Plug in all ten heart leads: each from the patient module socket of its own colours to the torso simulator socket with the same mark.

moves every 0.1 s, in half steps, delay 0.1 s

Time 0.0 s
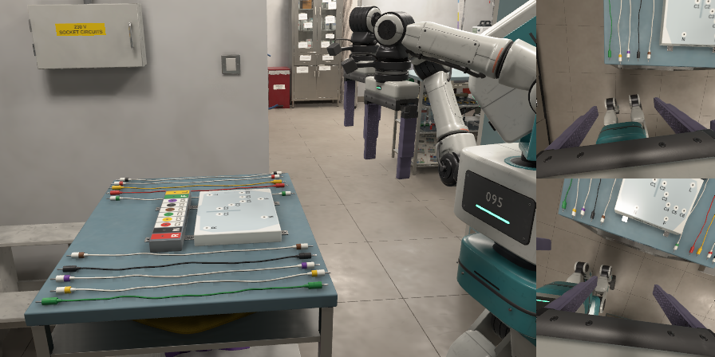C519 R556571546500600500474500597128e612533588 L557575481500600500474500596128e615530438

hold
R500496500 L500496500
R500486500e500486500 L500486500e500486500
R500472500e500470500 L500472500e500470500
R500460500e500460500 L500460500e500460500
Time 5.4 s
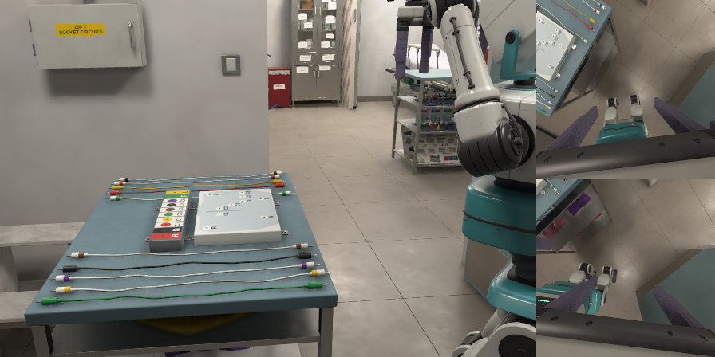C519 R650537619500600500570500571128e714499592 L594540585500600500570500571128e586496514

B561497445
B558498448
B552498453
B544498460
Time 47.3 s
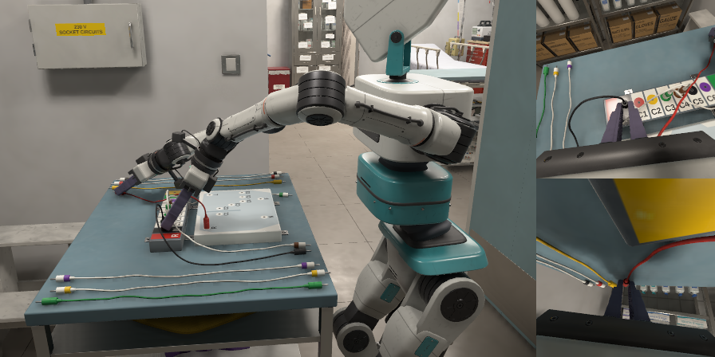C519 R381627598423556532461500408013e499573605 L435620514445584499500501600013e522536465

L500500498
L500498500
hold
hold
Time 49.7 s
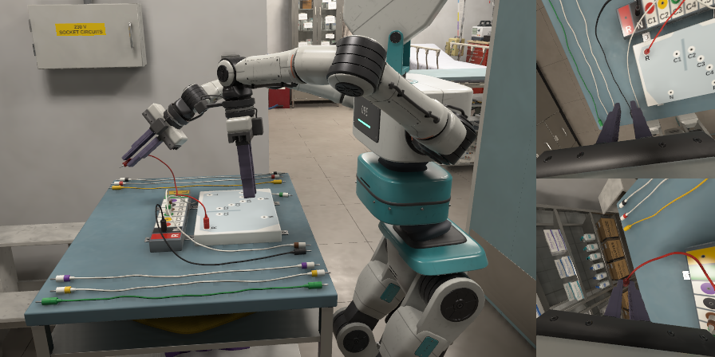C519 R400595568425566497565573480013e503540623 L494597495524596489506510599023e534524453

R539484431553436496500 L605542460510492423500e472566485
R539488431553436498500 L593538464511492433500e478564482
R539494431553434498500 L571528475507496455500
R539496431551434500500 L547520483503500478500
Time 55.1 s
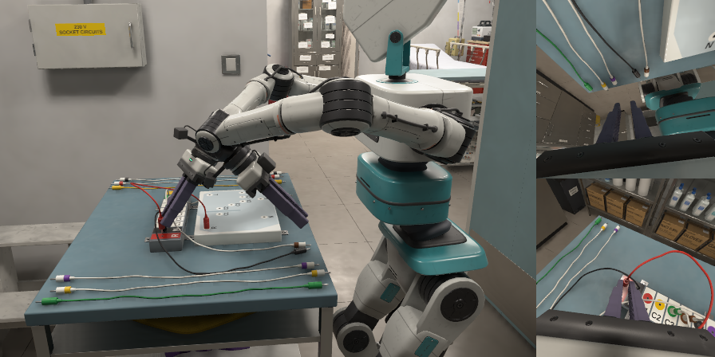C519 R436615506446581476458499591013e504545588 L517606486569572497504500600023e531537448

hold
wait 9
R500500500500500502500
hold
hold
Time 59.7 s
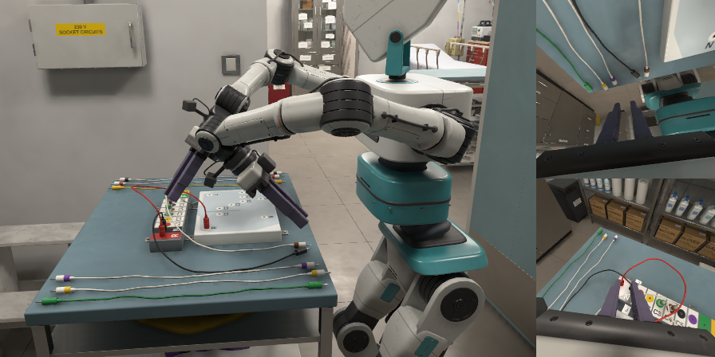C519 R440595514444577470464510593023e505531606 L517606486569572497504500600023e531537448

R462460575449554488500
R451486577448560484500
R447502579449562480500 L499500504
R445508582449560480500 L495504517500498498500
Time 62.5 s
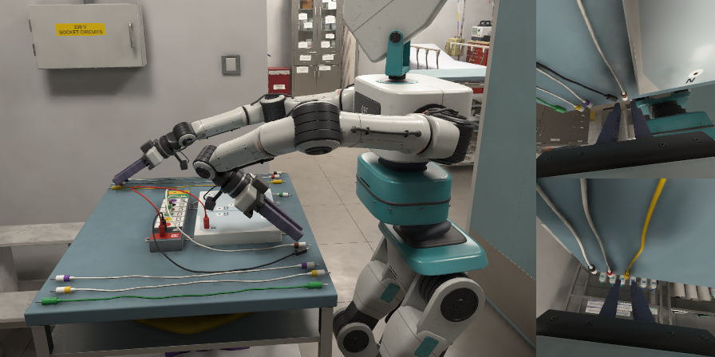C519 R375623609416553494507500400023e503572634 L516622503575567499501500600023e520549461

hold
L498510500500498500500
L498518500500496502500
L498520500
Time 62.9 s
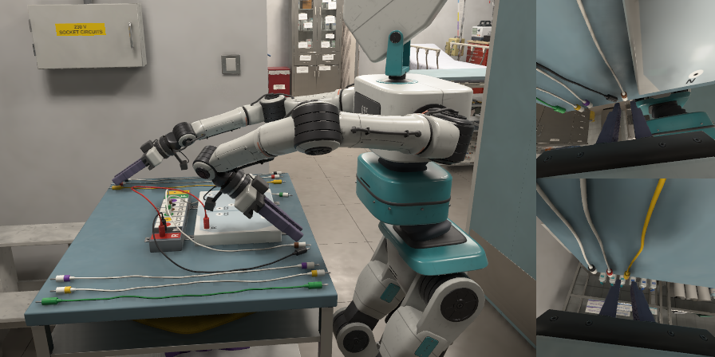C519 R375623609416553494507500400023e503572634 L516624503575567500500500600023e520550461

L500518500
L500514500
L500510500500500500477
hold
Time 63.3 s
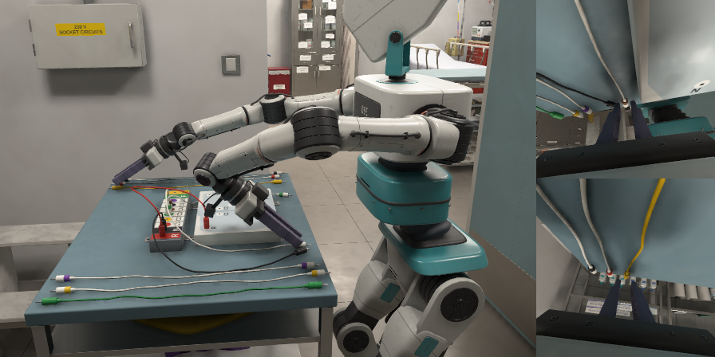C519 R375623609416553494507500400023e503572634 L515627503574567500500500600023e520552461

hold
hold
hold
hold
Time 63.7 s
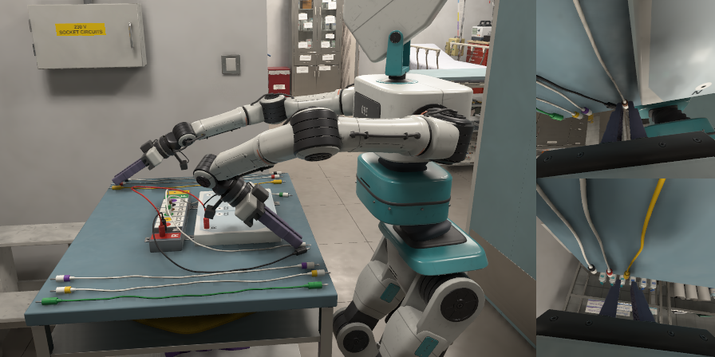C519 R375623609416553494507500400023e503572634 L516628503574567500500500600013e520552461

L500496500
L500476500500502502500e502478502
L500450502499508508500
L499426508490522527500
L498410514483534546500
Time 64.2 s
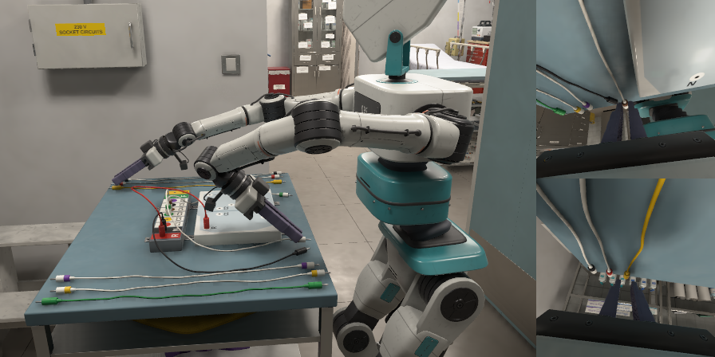C519 R375623609416553494507500400023e503572634 L515620504570571496504501600013e522542461

L494408523481538560500e543374523
L491416531483536568500e554378529
L483424542491532573500e563392524
L474430551498526575500e568408517
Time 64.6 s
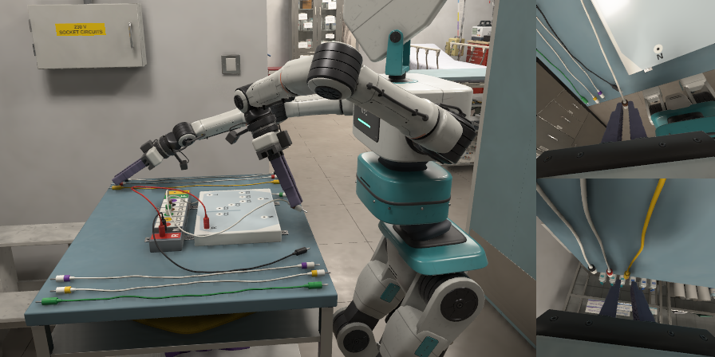C519 R375623609416553494507500400023e503572634 L514601510524592470526523594013e534515466

L463436565510518577500e567426512
L453444580520512576500e559442513
L441460592528504567500e541458525
L434478599533496558500
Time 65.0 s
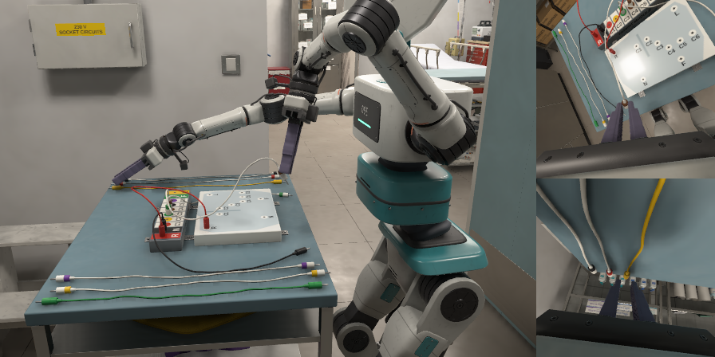C519 R375623609416553494507500400023e503572634 L505587525465591479521529593013e546501471

L432502601537490548500
L432528599537488538500
L437560589532488525500
L446584576528488516500
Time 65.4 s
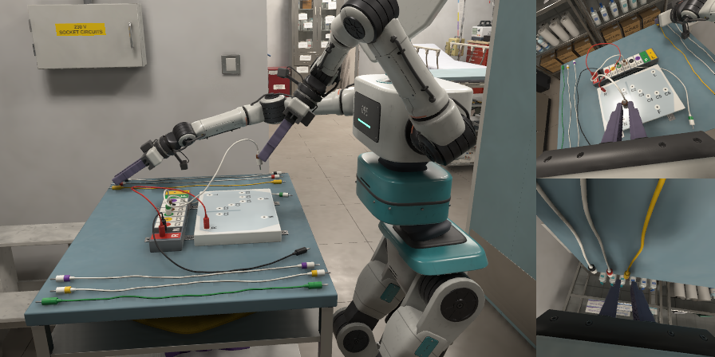C519 R375623609416553494507500400023e503572634 L490590547437577497506509599013e541502487

L459594556517490509500e451546581
L472594536506494501500e459548570
L483576520
L491552509
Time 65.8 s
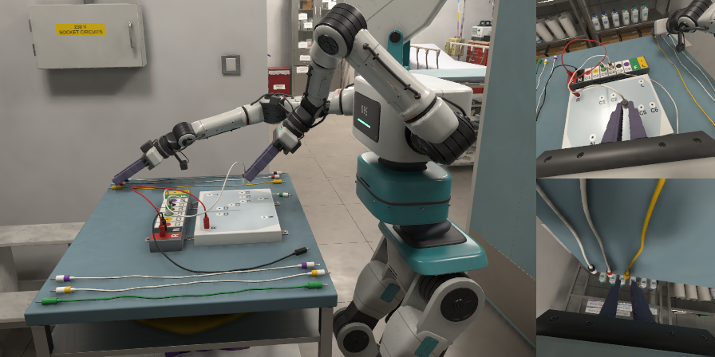C519 R375623609416553494507500400023e503572634 L482609559433574500500500600013e532512502

L496526501
L498510500
hold
hold
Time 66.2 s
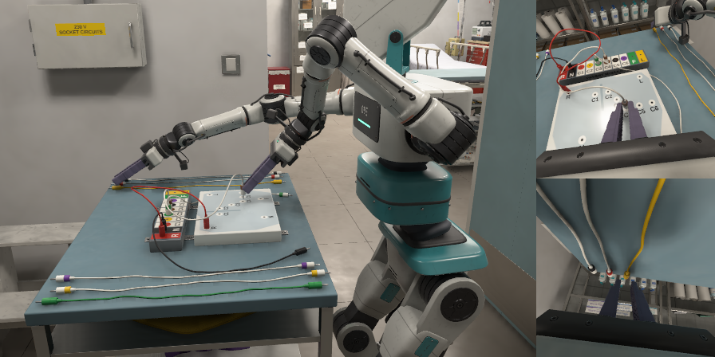C519 R375623609416553494507500400023e503572634 L481614560433574501500499600013e531514503

hold
R500508500500502500500 L498502500498500502500e496508501
R500516500 L496506499496500501500e490514502
R500520500 L498510500e486518498
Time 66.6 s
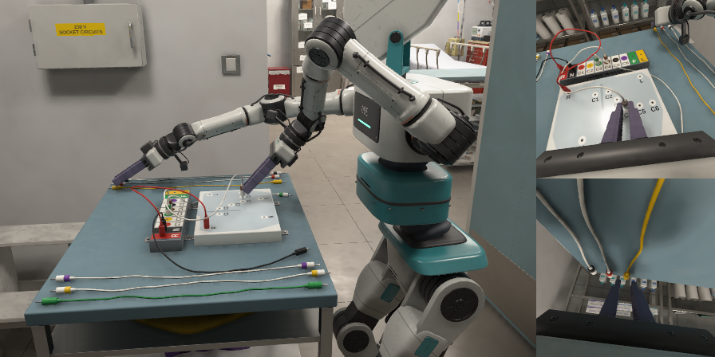C519 R375625609416553495507500400023e503573633 L481615559433574499500501600013e530515503

R502518502 L500510500e486518496
R502514500 L500510500e490514498
R500508500500500500477 L500512500e493510503
L500518498e490516502
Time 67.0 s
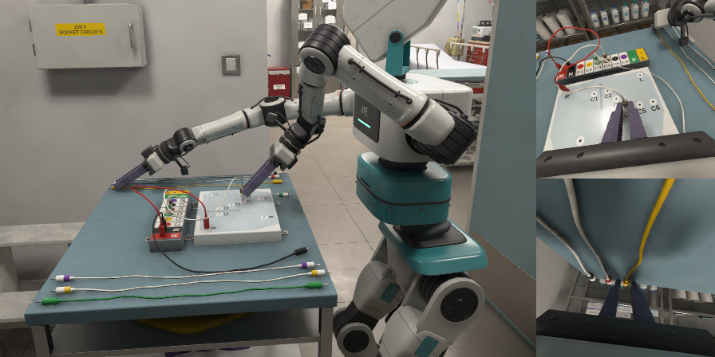C519 R375627609416553495506500400023e503574633 L481617560432574499500501600013e528518503

L502526498e484524500
L504530499e482528499
L506534499e482530499
L504530499e488522498
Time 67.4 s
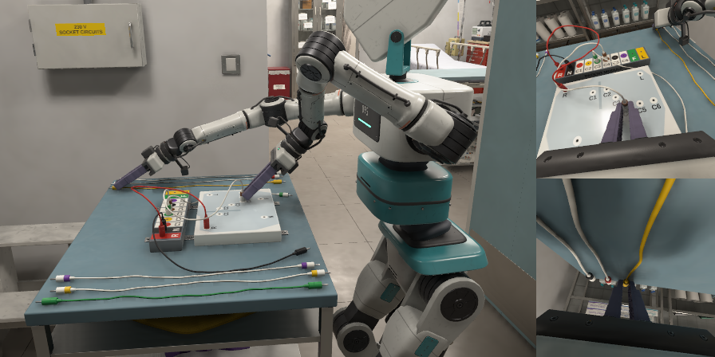C519 R376627609416553495506500400013e503574632 L481620560430572499500501600013e525523503

L504522499e494512497
L502510498
L500498498
L500496498
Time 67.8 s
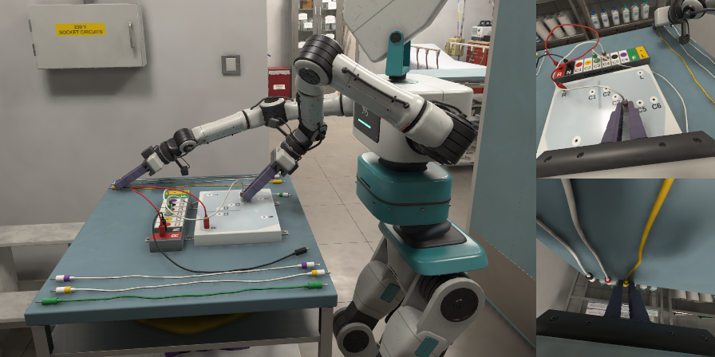C519 R375627609416553495506500400012e503575633 L481620560432574500500501600013e525523502

hold
hold
hold
R500502500 L500498498498500502510
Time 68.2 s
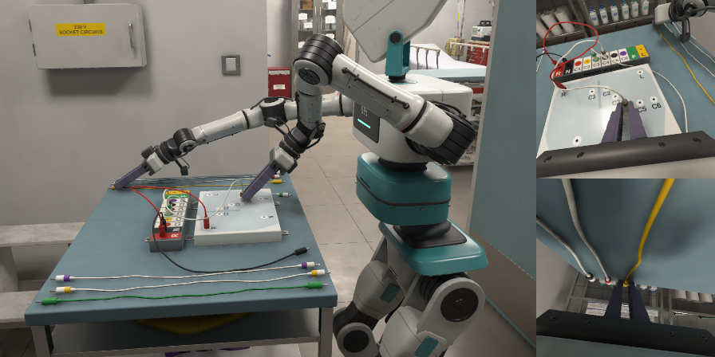C519 R375627609416553495507500400012e503575633 L481620560433574500501501600013e525523501

L500500498
hold
hold
hold
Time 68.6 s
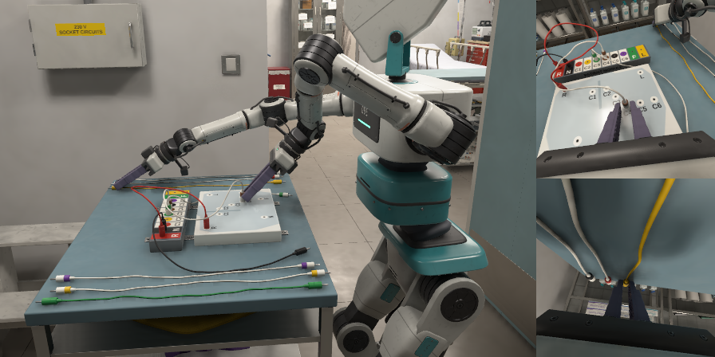C519 R375627609415553495506500400012e503575632 L481620559432574499501502600023e525523502

R500498500 L502496502
R500476500500498502500 L506476501
R500450500504496503500 L514448500
R502424500524484504500 L526418502502502500500
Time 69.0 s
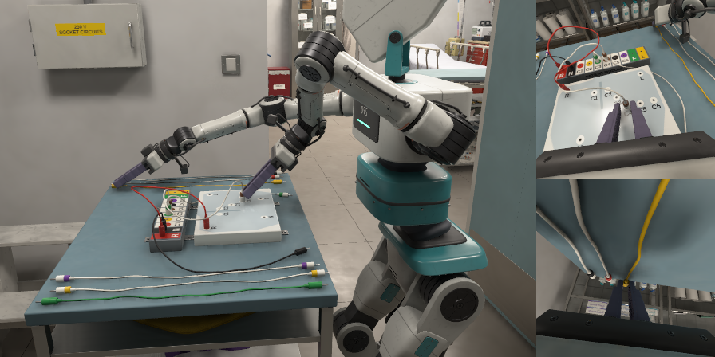C519 R375622609415552494508502400012e503572635 L482614559432574499501502600023e527519500

R507412497546470503500 L533398497502504500500
R515414494560462503500 L538390478499504494500
R522422489568456503500 L545396456492502485500
R528428486571454501500 L547428422482498471500
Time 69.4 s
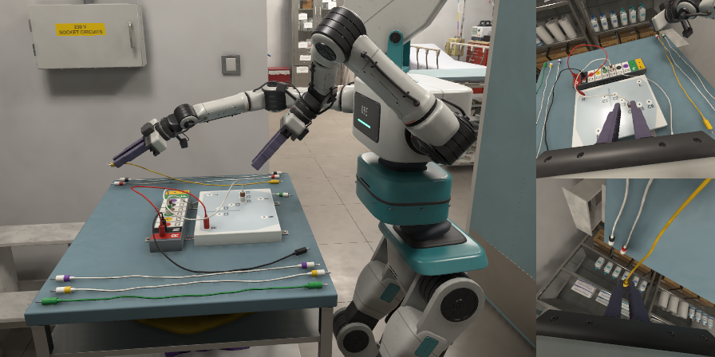C519 R378604608415553494533543416012e505560641 L491591555436577500503503600023e536507486

R537434482571452499500 L543464391478490458500
R544446477569450497500 L538494374478482446500
R548454475567450496500 L537510370482474436500e494526434
R553460472567448498500 L536516372493468430500e488540431
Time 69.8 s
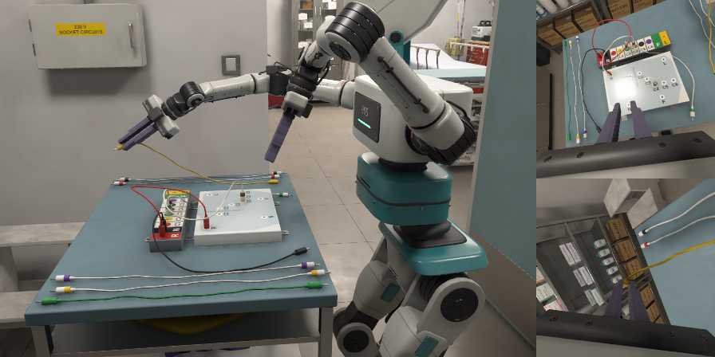C519 R388591603418557492556576467012e508549646 L500587529471594482496518598023e537510469

R558466469567446498500 L536516376503462428500e488554423
R558476465565444496500 L532522384513460427500e490568420
R558484467563444496500 L530528397521458430500e494576420
R560492465563442496500 L529542419529458434500e495584426
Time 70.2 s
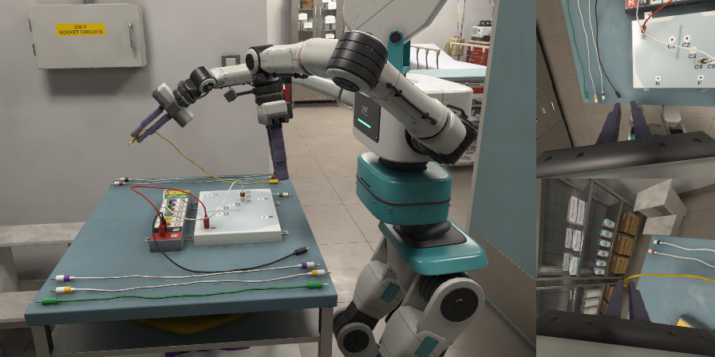C519 R401585596423563489557576531012e512541649 L507591504528596492476515596023e536524451

R560498465563442496500 L528554440537460435500e498592435
R558508465562440493500 L525566459542462438500
R558520465560440491500 L521576479543464444500
R554530466558438491500e500482488 L519588495535472455500
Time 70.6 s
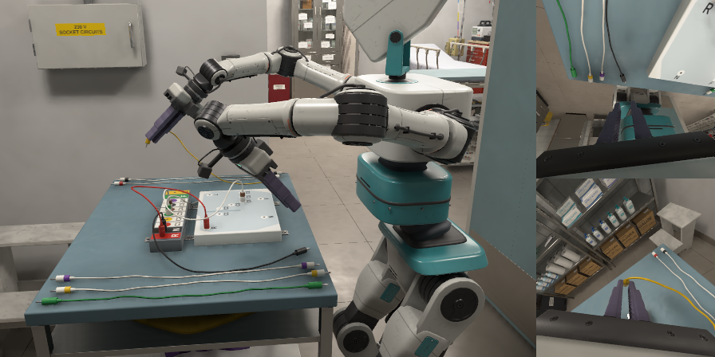C519 R414586588431572488533545583012e514536649 L513605494565568533453502588023e535546439

R549538469556436491500e495486481 L517592505523480467500
R544554475552438488500 L513576508511490483500
R540568476547444485500 L509554505503496496500
R534582479532462487500 L504528503
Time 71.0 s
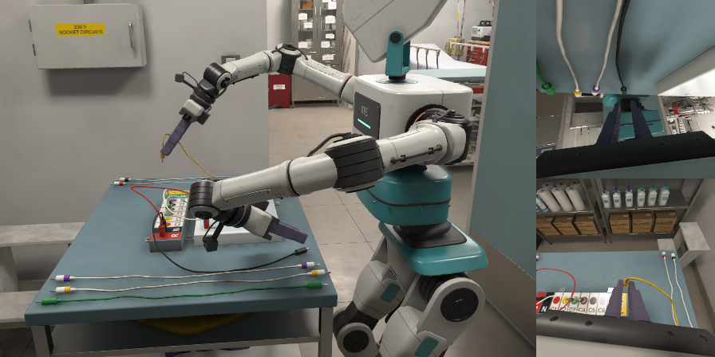C519 R424598582444582490491506599012e512535645 L516622495571552547445500583023e534560438

R529588484515482492500
R520574489
R511550494
R505524497
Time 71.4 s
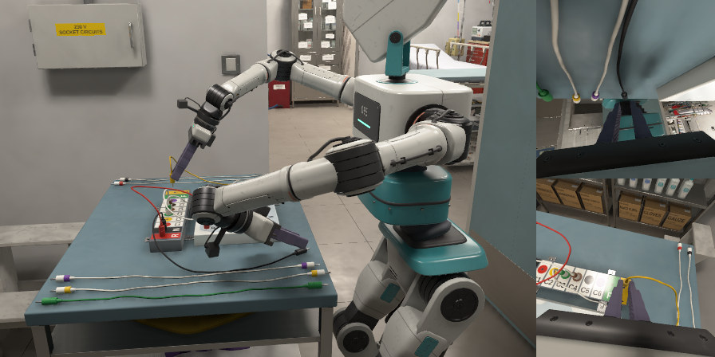C519 R429614580447585491483500599012e509540643 L516623496571553547444500583023e534560438

R502508498
R502500500500500498500
hold
hold
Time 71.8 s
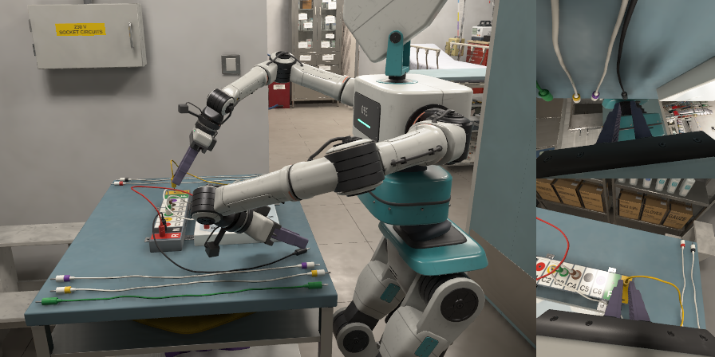C519 R429615579448585491483500599012e509540643 L516623495571553547444500583023e534560438

hold
hold
hold
R498502502
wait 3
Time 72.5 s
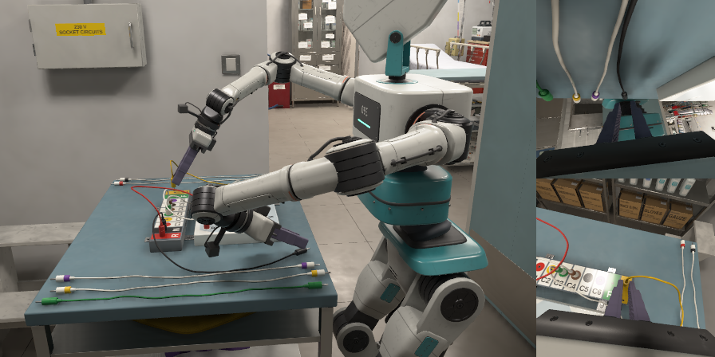C519 R429615580448585491483500599012e509540643 L516623495570553547444500583023e534560438

R504500501502500502500 L502510502
L502518502500502498500
R502504502502500502500 L500520502
R500510502 L500518502e495504505
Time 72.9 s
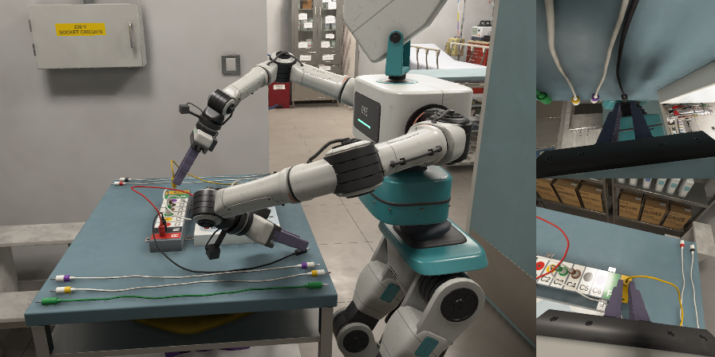C519 R429615580447584492483499599012e509540643 L516625496571552546445501584023e533562439

R502512500 L500514500e495500505
R502512500 L498510500500500502477
R502518500 L500506500
R504526501
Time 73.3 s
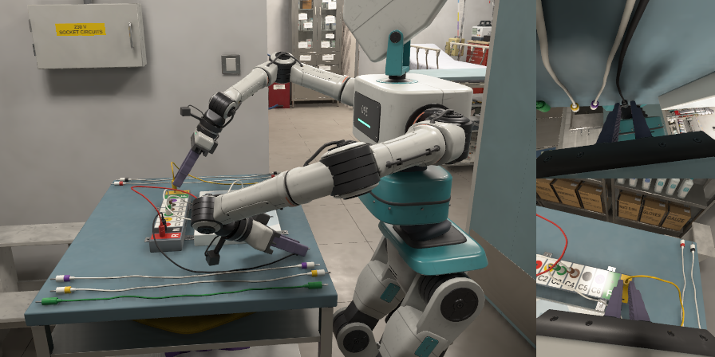C519 R429617580446584492483499599012e509541643 L516628496571553546445500584023e532562440

R504532501
R506534503
R506534503
R504526503e497500493
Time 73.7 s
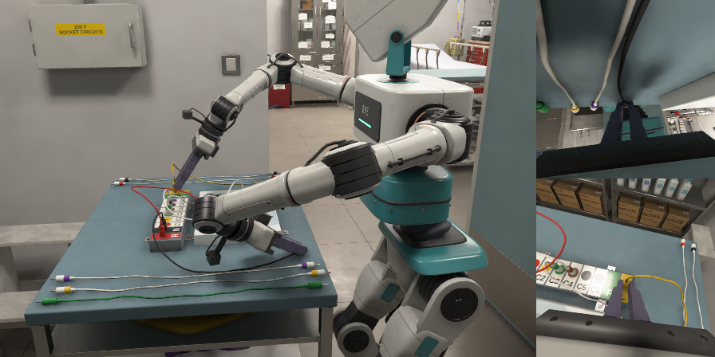C519 R430619580445583492483499599013e509542644 L516628496571553546445500584013e532562439

R502512502
R500500502
R500498500
hold
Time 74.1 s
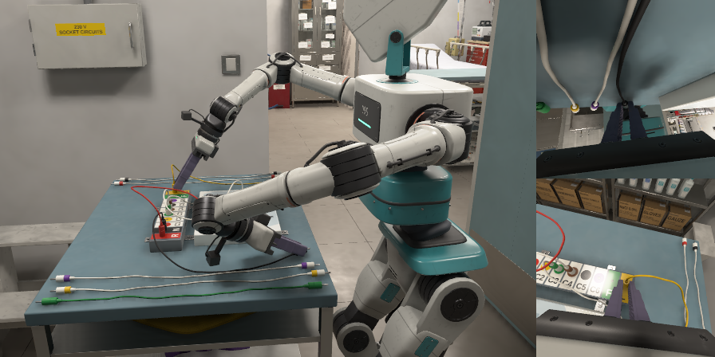C519 R429619580447584492483499599012e509541643 L516628496571553546445500584013e532562439

hold
hold
hold
R500498500500500500510
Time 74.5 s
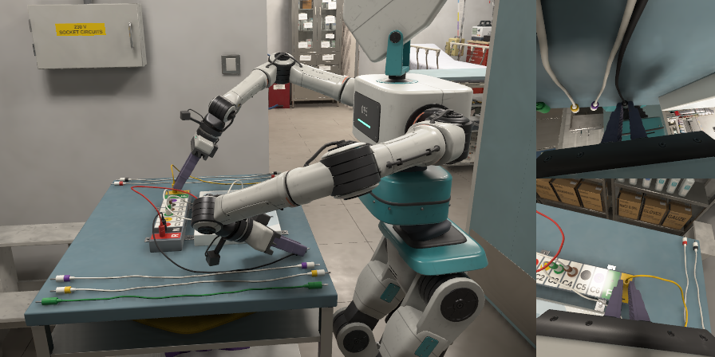C519 R429619580447584492483499599012e509541643 L516628496571553546445500584013e532562439

R500498502500500500506
hold
R502500500
hold
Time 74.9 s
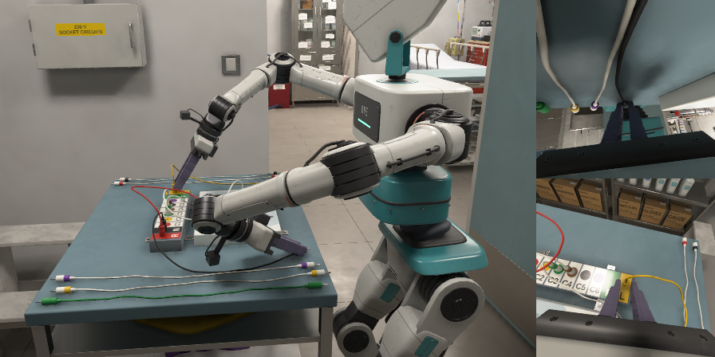C519 R429619580447584492483499599019e509541643 L516628496571553546445500584013e532562439

R500500500500500500504
R502488500 L500488500
R508464501 L500464500500502502500
R516434502 L500442502492512513500
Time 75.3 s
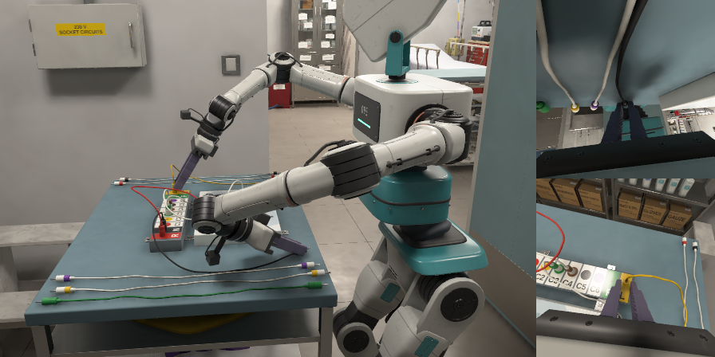C519 R430617580447584492483499599022e510539644 L516626496571553546445500584013e533561439

R524408504499498504500 L499426506477528531500
R533392509504498503500 L498420510465538545500e503396519
R544386517510500498500 L498422514461540553500e508388528
R564410530516502486500 L498428516464538559500e518396527
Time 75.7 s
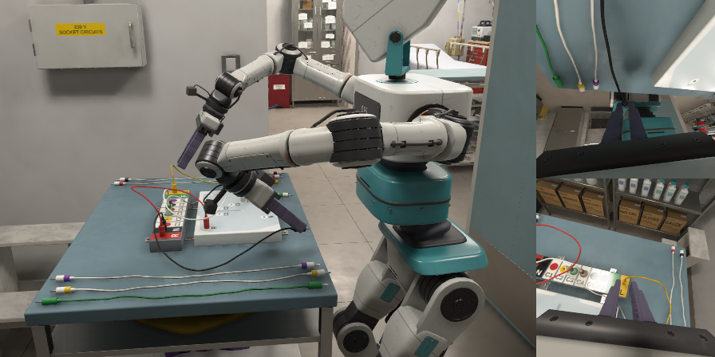C519 R436596582446584493482497598022e516529648 L516610497561578518465506593013e534540442

R590454548519504471500 L495430519470538564500e529404523
R604496563521504459500 L492432525477536567500e538414518
R609522570522504451500 L487436532485534569500e547424511
R611534570519506442500 L479442541495530570500e550436506
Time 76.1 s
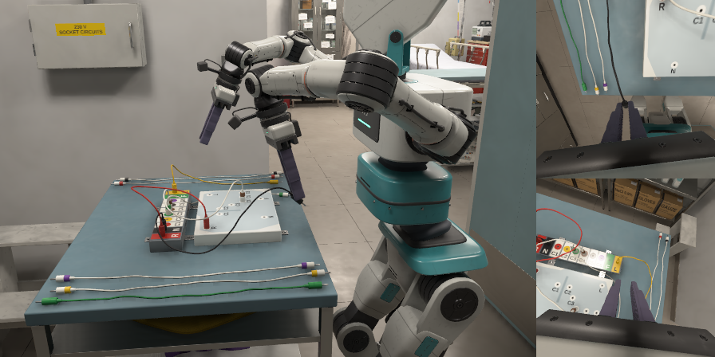C519 R456588593466594506482487598022e521524651 L514594502514598487487515598013e543520446

R611538570516510436500 L472446552503526571500
R609542570513512427500 L459468566510522568500
R605548565508514422500e480534499 L447502583515516557500
R594556557501516419500e474548498 L447544583516510541500
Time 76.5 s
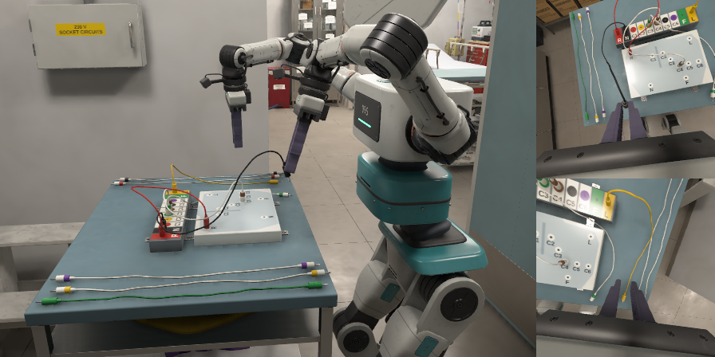C519 R480596608515597517482486597022e519529652 L507585515460591492499508600013e548512450

R582564545495522418500e466568497 L455584568515504523500
R568574531493522428500e464578494 L468602550513502510500
R554586519492518446500e472574496 L479602533506500501500
R539582510495514467500 L487586518501498496500
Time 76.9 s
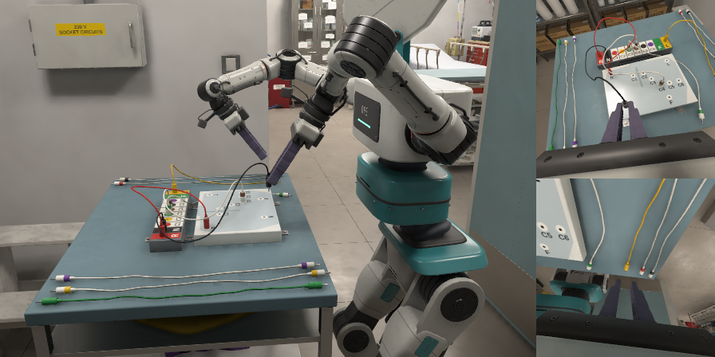C519 R497611617567574507492498600022e512545652 L498603529446584501502499600013e535517461

R523562506 L490562511
R512538502 L495538503
R504516499 L500516500
hold
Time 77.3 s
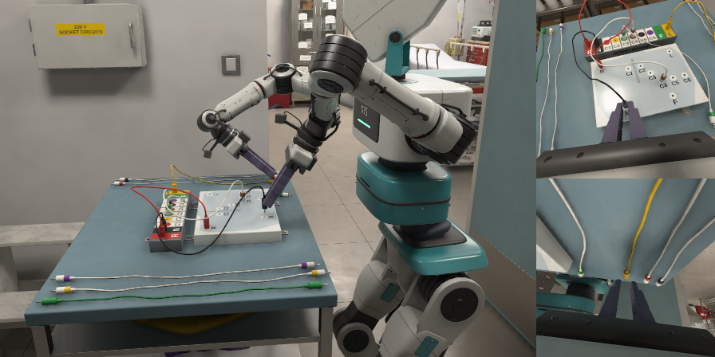C519 R502623618574567502497500600022e512551652 L496615532447585501501499600013e529522465

R498500500500500500500
hold
hold
R500508500500498500500 L498502500498500502500
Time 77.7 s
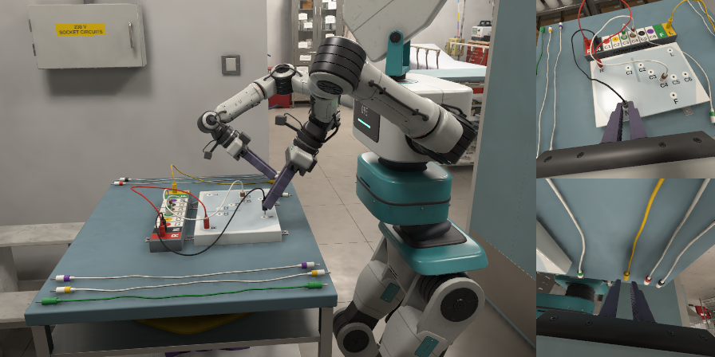C519 R501623617574567502497500600022e511551652 L496615532447585501501499600013e529522465

R498516500 L496506499497500504500
R498518500502498500500 L496508499
R500516500 L500510498
R500512500 L500512498
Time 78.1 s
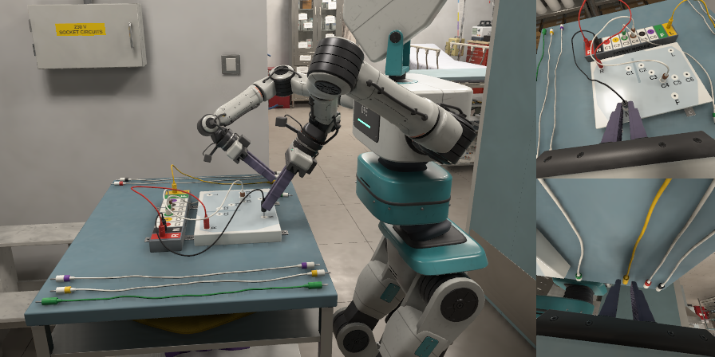C519 R501626617574567504495499600022e510552651 L495616532446584500501501600013e528523466

R500508500500500500477 L500514500
L500518500
R498502500 L502524498
L504528499e492506511
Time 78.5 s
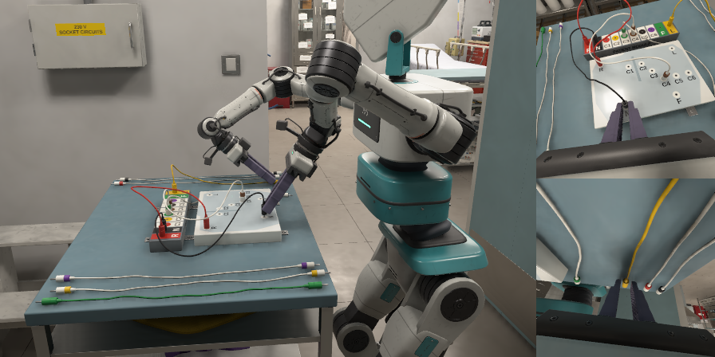C519 R501628617574567504495499600022e510553650 L496619532445584500501501600013e527524467

L504532499e490510513
L504526499e491512507
L504522499e494512501
R498502500 L502510498
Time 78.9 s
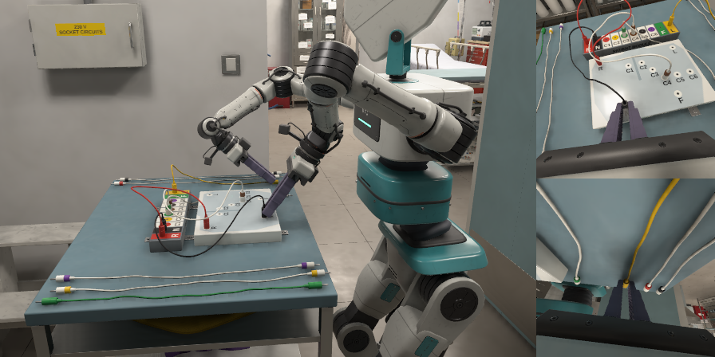C519 R501628617574567504495499600013e510553650 L496620532443582500500500600013e526524469

L500498498
L500496500
hold
L500496500
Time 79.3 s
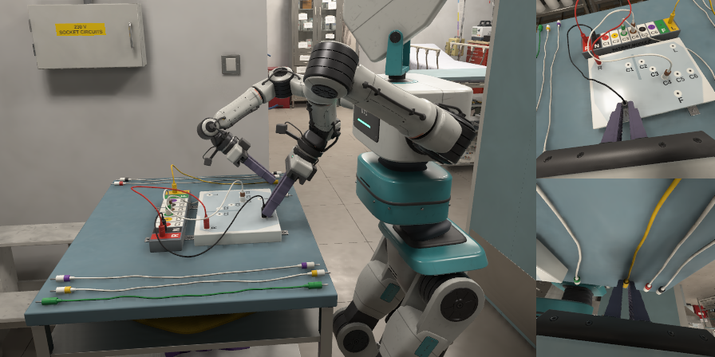C519 R501628617575567504495499600013e510553650 L496620532446584500501500600013e527524468

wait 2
L500498500500500500510
L500500498
hold
L500502500
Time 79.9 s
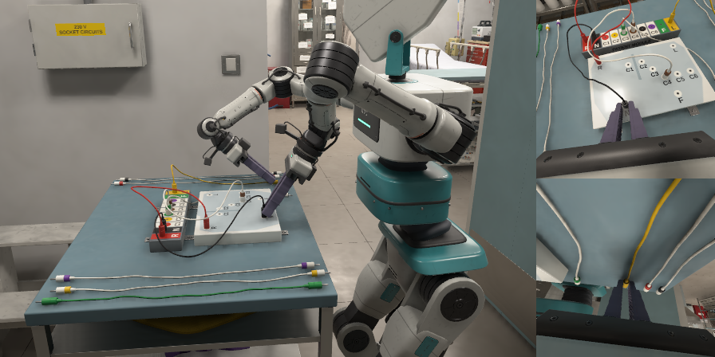C519 R501628617574567504495499600013e510553650 L495620531446584500501500600023e527524467

hold
R500498500 L502498500
R500478500500498502500 L506476499
R500452498501494506500 L512450500500500502500
